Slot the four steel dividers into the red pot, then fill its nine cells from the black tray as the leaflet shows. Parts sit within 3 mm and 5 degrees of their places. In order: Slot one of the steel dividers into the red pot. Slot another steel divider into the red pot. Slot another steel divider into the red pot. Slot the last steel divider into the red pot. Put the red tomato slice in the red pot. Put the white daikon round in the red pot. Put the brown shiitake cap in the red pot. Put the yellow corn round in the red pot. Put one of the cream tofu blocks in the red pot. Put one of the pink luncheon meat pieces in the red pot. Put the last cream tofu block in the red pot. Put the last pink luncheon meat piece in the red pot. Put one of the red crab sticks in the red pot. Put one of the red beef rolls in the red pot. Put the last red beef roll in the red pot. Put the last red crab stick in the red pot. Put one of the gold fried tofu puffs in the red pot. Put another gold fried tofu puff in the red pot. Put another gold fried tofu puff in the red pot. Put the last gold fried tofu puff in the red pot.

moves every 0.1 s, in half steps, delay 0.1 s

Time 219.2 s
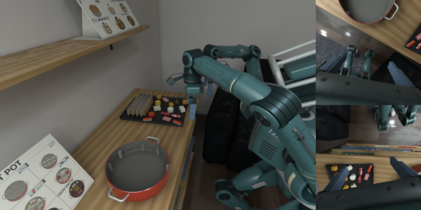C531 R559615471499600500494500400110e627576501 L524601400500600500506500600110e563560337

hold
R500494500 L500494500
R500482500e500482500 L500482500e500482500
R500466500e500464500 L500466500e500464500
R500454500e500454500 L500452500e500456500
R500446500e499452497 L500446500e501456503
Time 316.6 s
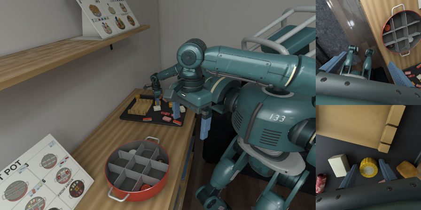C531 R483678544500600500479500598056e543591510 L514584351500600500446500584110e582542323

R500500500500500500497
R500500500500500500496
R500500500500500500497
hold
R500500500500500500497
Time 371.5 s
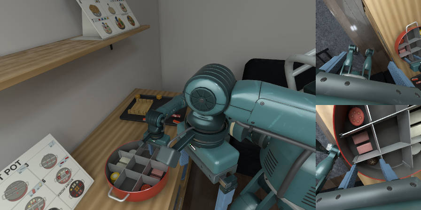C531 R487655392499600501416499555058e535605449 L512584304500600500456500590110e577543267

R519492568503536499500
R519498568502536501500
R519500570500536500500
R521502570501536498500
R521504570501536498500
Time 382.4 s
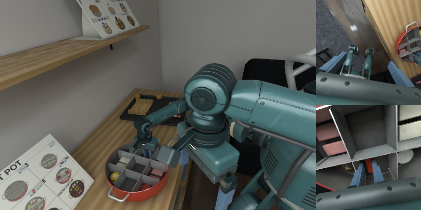C531 R473668402502600507408499539021e531617445 L512584303500600500456500590110e577542267

R506434515500506500500
R516452535500514500500
R524466554498524499500
R531476570497530501500
R535486577499534502500
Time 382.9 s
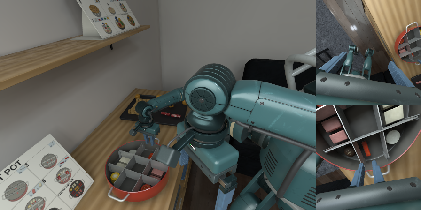C531 R478655413503600506416499554021e539595451 L512584304500600500456500590110e577542267

R538494582499538502500
R538500587497538501500
R540504589497538501500
R538506587499538502500
R538508587499538502500
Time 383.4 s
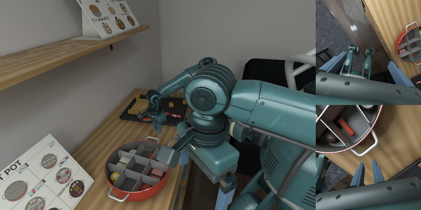C531 R488656436503600503440499580021e555573451 L512584303500600500456500590110e577542267

R538508587499536502500
R538508587499536502500
R539506585499536502500
R538506587499536502500
R539508585502536501500
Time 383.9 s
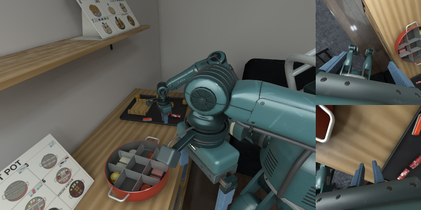C531 R499658460502600501470500595021e564568451 L512584303500600500456500590110e577542267

R539508585502536501500
R538506587499538502500
R538506587499536502500
R538508587501536503500
R536508582501536503500
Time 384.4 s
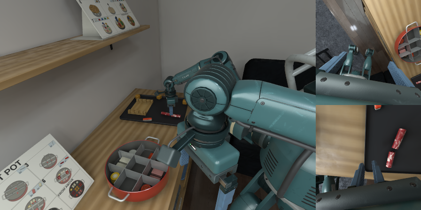C531 R509660483501600500504500600021e568569452 L512584304500600500456500590110e577542267

R534508579499534502500
R530506567500528500500
R521504549502520501500
R512502527502512501500
R504500512
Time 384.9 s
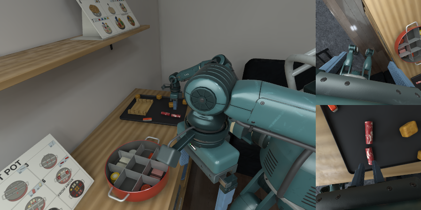C531 R516661499500600500527500596021e568574454 L512584303500600500456500590110e577542267

R501500503
hold
hold
R501518498500500500512
R501536498
R501546498
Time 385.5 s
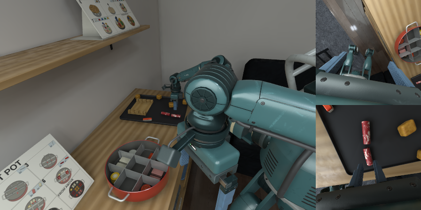C531 R516665499500600500528500596033e567575455 L512584303500600500456500590110e577542267

R502548501500502500500
R502548501
R500548500
R500542500
R500534500
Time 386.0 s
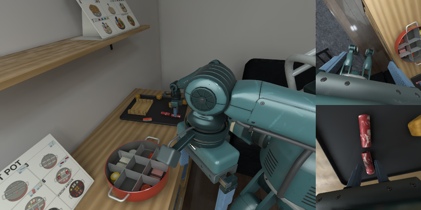C531 R517678499500600500528500596033e564581456 L512584304500600500456500590110e577542267

R500518500
R500506500
R500500500
hold
R500500500500500500497
R500500500500500500496
hold
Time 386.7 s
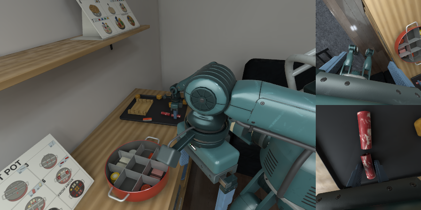C531 R517680499500600500528500596029e563583456 L512584303500600500456500590110e577542267

R500500500500500500497
hold
R500500500500500500497
hold
R500500500500500500497
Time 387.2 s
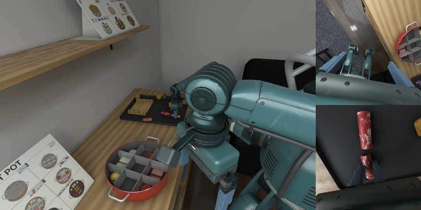C531 R517680499500600500528500596023e563583456 L512584303500600500456500590110e577542267

hold
hold
R500496500
R500474500
R500450500500500500497e520478496
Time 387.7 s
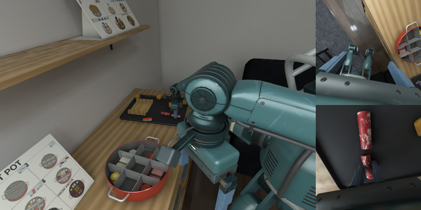C531 R516680499500600500528500596021e563581456 L512584304500600500456500590110e577542267

R499428496500498500496e525468494
R495418490500496500509e525460489
R487422475500492500497e519458487
R478438459500488500496e513462486
R469454441500482500509e507468485
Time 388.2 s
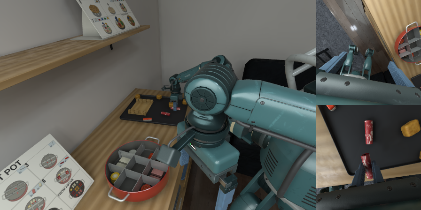C531 R515660495500600501524499597019e569571453 L512584304500600500456500590110e577542267

R460466425500476500509e503472486
R454482413498472499500
R451494407498472499500
R450502405500470500500
R452504406500470500500
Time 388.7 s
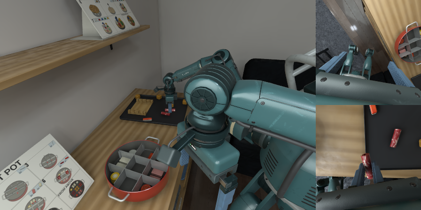C531 R503654473500600501501499600019e567566450 L512584304500600500456500590110e577543268

R450506405498470499500
R451506407498470499500
R450506405500470500500
R452504406499470502500e461524504
R452506406499470502500e458536507
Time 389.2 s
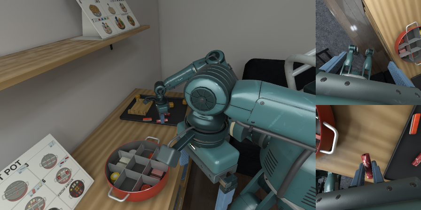C531 R490655447500600501472499596019e557569450 L512584303500600500456500590110e577542268

R449506407500470500500e450542504
R450506405500470500500
R451506407498470499500
R459504421498474499500
R465504433500478500500
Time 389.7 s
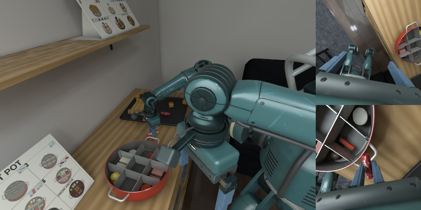C531 R477657422500600500447500585019e543584450 L512584303500600500456500590110e577542267

R468504439499480502500e456618498
R473504449499484502500e461664489
R476504458498486499500e463654473
R478502459500488500500
R479502457500486500500
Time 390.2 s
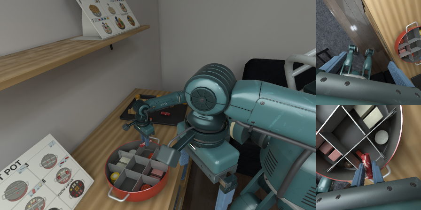C531 R469657408499600499434500575019e532617446 L512584304500600500456500590110e577542268

R475504449500484500500
R462506430500478500500e445530444
R454506411500472500500e437510437
R452504406500470500500e436498432
R451504407499470502500e441496430
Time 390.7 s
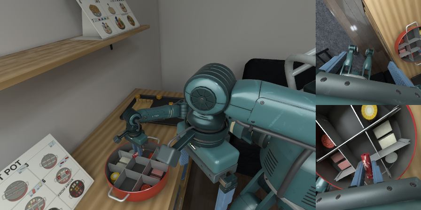C531 R460658389500600500420500560019e517624430 L512584303500600500456500590110e577542267

R454504413497472501500e448494430
R459504423497476501500e458490437
R469502443499482502500e472490452
R482500465499488502500
R492500485
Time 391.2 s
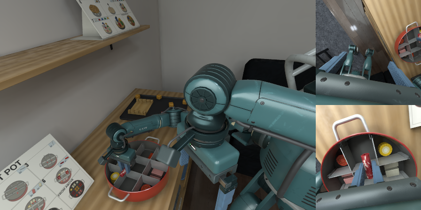C531 R449659369499600500409499541019e507622415 L512584303500600500456500590110e577542267

hold
hold
R500514494
R500530487500498500500
R499546489
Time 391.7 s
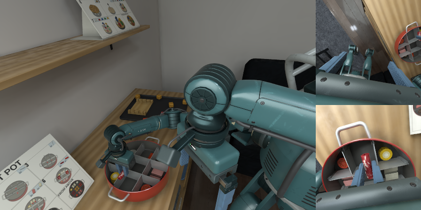C531 R449661367499600499408499540019e507623414 L512584304500600500456500590110e577542267

R501554498
R500558500
R500556500
R500548500
R500536500
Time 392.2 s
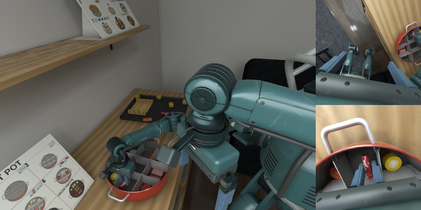C531 R449675366499600499408499539019e508628413 L512584303500600500456500590110e577542267

R500520500
R500506500
hold
hold
R500502500500500500510
R500502500500500500504
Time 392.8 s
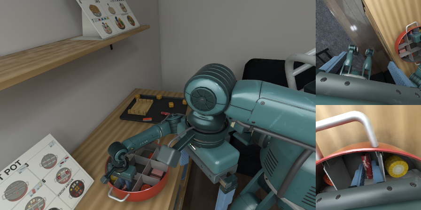C531 R449679366499600499408499539020e509629413 L512584303500600500456500590110e577542267

hold
hold
R500486500
R500462500
R500436500
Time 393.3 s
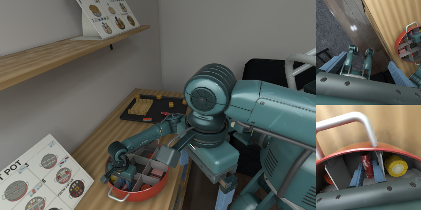C531 R449676366499600499408499539023e508628414 L512584303500600500456500590110e577542267

R500420500
R503420505500502500500
R508434515500506500500
R516452535500514500500
R527464558500524500500e523474556
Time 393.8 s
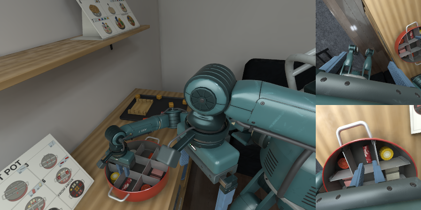C531 R450657370498600499410499544023e508621417 L512584303500600500456500590110e577542267

R536474575500532500500
R541484586501536498500
R541494590501536498500
R543500592500536500500
R543502592500538500500
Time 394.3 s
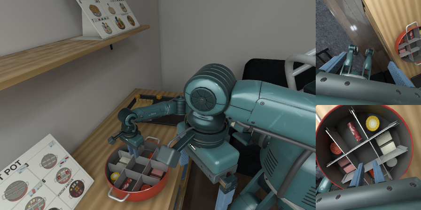C531 R461654393498600500429499570023e521614438 L512584303500600500456500590110e577542267

R541502590501538498500
R543504591501538498500
R543504591500536500500
R541502590500536500500
R543502591500536500500
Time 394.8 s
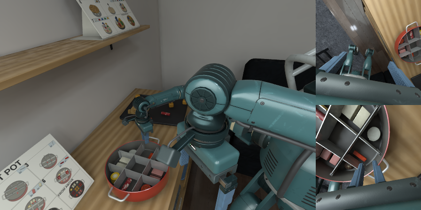C531 R472655418499600500458499591023e540599452 L512584304500600500456500590110e577542267

R543504591500536500500
R543504591500538500500
R541504590500538500500
R541504590500536500500
R543504591500536500500
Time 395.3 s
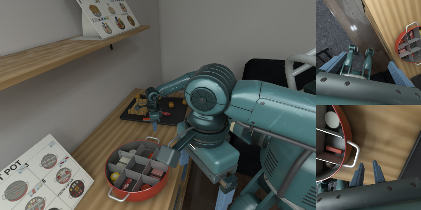C531 R484656442499600500491500600023e557583455 L512584303500600500456500590110e577542267

R543502591501536498500
R543502591501538498500
R541504590500538500500
R541504590500536500500
R543504592502536501500e525498502
